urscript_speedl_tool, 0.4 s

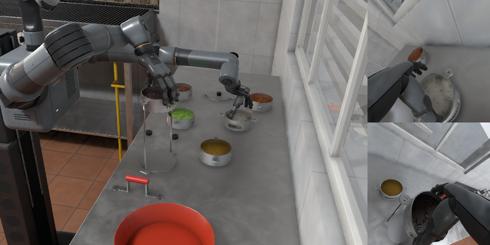R -65 492 1112, -3 100 2, 72 4 -70, 96, tips 17 -13 121, 30 114 118, 6 117 119, -18 112 118. L 267 698 1406, -2 100 -1, -63 -2 -78, 96, tips 17 26 116, 31 -120 115, 6 -120 117, -19 -120 113. Base. Camera 764, 2 47 88, 100 -3 0

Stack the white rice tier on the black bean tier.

speedl(in_tool([-0.001, 0.000, 0.022, 0.00, 0.00, 0.00]), a=5) # right
rq_move(0) # right
set_thumb([0.000, 0.000, 0.000]) # right
set_index([0.000, 0.000, 0.000]) # right
set_middle([0.000, 0.000, 0.000]) # right
set_ring([0.000, -0.003, 0.001]) # right
speedl(in_tool([0.000, 0.000, 0.000, 0.00, 0.00, 0.00]), a=5) # left
rq_move(0) # left
set_thumb([0.000, 0.000, 0.000]) # left
set_index([0.000, 0.000, 0.000]) # left
set_middle([0.000, 0.000, 0.000]) # left
set_ring([0.000, 0.000, 0.000]) # left
set_base([0.000, 0.000, 0.000])
